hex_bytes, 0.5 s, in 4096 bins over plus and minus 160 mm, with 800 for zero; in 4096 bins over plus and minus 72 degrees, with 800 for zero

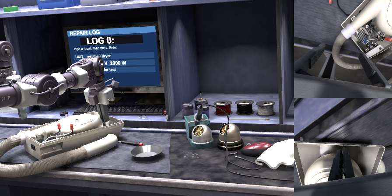R -209 529 1791, 10 99 13, 79 0 -61, 5. L -524 430 1653, 0 100 0, 93 0 -37, 104. Camera 1507, -2 24 97, 100 10 0

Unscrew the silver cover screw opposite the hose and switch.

8068048028007FB7FDCE7800801800800800800000
